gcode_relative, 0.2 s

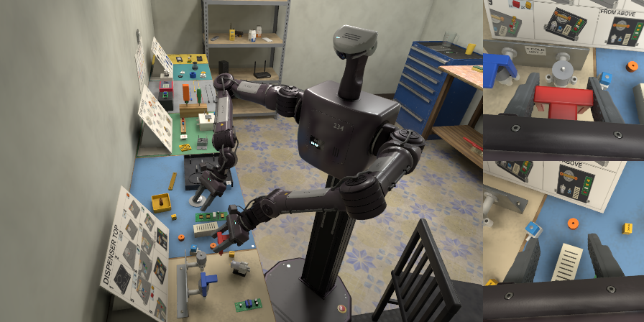R 470 -317 177, 62 -9 -78, -14 -99 1, 55. L 542 -130 170, 63 -42 -65, -55 -83 0, 54. Base. Camera 1005 438 1037, -58 -58 -58, -73 69 4

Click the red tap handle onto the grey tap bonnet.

T2 G91 G1 X-0.7 Y-1.4 Z1.2 A0.0 B0.0 C0.0 S44.3
